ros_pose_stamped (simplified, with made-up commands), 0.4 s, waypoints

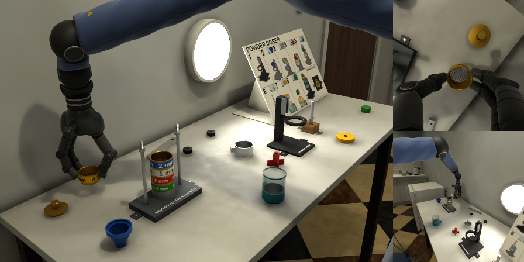R 911 146 69, 0 0 -100, 82 57 0, 49, tips 0 -35 176, 15 36 178, -15 36 178. Base. Camera -2 564 604, 69 -60 -41, -66 -75 -2
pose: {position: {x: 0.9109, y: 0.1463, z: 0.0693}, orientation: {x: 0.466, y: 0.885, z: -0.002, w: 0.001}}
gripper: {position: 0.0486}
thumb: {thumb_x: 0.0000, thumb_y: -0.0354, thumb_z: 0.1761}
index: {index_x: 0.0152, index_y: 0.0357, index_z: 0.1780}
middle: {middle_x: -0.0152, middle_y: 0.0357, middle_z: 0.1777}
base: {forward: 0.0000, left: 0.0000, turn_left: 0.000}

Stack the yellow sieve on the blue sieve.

pose: {position: {x: 0.8533, y: 0.1032, z: 0.2088}, orientation: {x: 0.466, y: 0.885, z: -0.003, w: 0.001}}
gripper: {position: 0.0338}
thumb: {thumb_x: 0.0000, thumb_y: -0.0147, thumb_z: 0.1701}
index: {index_x: 0.0152, index_y: 0.0182, index_z: 0.1740}
middle: {middle_x: -0.0152, middle_y: 0.0192, middle_z: 0.1737}
